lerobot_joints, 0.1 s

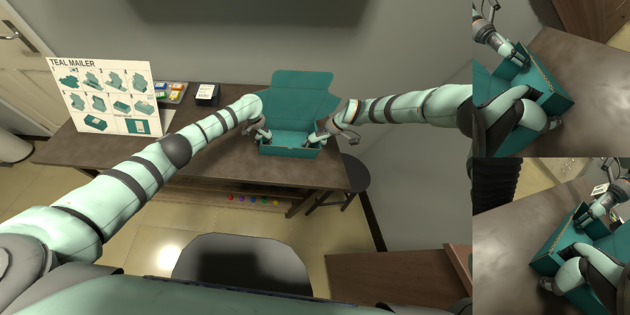R joints 97 49 -132 67 -29 50 73, 545 -269 16, -3 -24 -97, 6 97 -24, 13, tips 13 28 104, 17 51 103, 4 55 104. L joints 70 7 -47 46 91 -84 -22, 552 -41 16, 0 24 -97, -6 97 24, 10, tips 13 -33 104, 17 -54 103, 4 -58 103. Torso joints 246. Base. Head 6 50. Camera 130 8 559, 54 7 -84, 10 -99 -1
{"right_j1.pos": 96.9, "right_j2.pos": 48.6, "right_j3.pos": -132.2, "right_j4.pos": 66.7, "right_j5.pos": -28.7, "right_j6.pos": 49.5, "right_j7.pos": 72.8, "right_grip.pos": 16, "right_thumb_x.pos": 13.3, "right_thumb_y.pos": 27.5, "right_thumb_z.pos": 103.6, "right_index_x.pos": 17.0, "right_index_y.pos": 50.7, "right_index_z.pos": 103.3, "right_middle_x.pos": 3.7, "right_middle_y.pos": 55.0, "right_middle_z.pos": 103.6, "left_j1.pos": 70.3, "left_j2.pos": 7.3, "left_j3.pos": -47.4, "left_j4.pos": 45.9, "left_j5.pos": 91.0, "left_j6.pos": -84.4, "left_j7.pos": -22.0, "left_grip.pos": 13, "left_thumb_x.pos": 13.3, "left_thumb_y.pos": -32.8, "left_thumb_z.pos": 104.1, "left_index_x.pos": 17.2, "left_index_y.pos": -53.7, "left_index_z.pos": 102.8, "left_middle_x.pos": 3.6, "left_middle_y.pos": -57.8, "left_middle_z.pos": 102.7, "t1.pos": 246.2, "forward.pos": 0.0, "left.pos": 0.0, "turn_left.pos": 0.0, "pan.pos": 5.9, "tilt.pos": 50.1}

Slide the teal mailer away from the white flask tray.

{"right_j1.pos": 96.6, "right_j2.pos": 48.4, "right_j3.pos": -132.2, "right_j4.pos": 66.2, "right_j5.pos": -28.7, "right_j6.pos": 49.7, "right_j7.pos": 72.7, "right_grip.pos": 44, "right_thumb_x.pos": 13.3, "right_thumb_y.pos": 12.5, "right_thumb_z.pos": 103.6, "right_index_x.pos": 17.0, "right_index_y.pos": 65.7, "right_index_z.pos": 104.4, "right_middle_x.pos": 3.7, "right_middle_y.pos": 66.0, "right_middle_z.pos": 104.6, "left_j1.pos": 70.5, "left_j2.pos": 6.7, "left_j3.pos": -47.6, "left_j4.pos": 44.6, "left_j5.pos": 90.7, "left_j6.pos": -84.0, "left_j7.pos": -22.5, "left_grip.pos": 50, "left_thumb_x.pos": 12.3, "left_thumb_y.pos": -12.8, "left_thumb_z.pos": 104.1, "left_index_x.pos": 17.2, "left_index_y.pos": -71.7, "left_index_z.pos": 104.8, "left_middle_x.pos": 3.6, "left_middle_y.pos": -73.8, "left_middle_z.pos": 104.7, "t1.pos": 245.9, "forward.pos": 0.1, "left.pos": -0.1, "turn_left.pos": 0.0, "pan.pos": 5.9, "tilt.pos": 50.1}
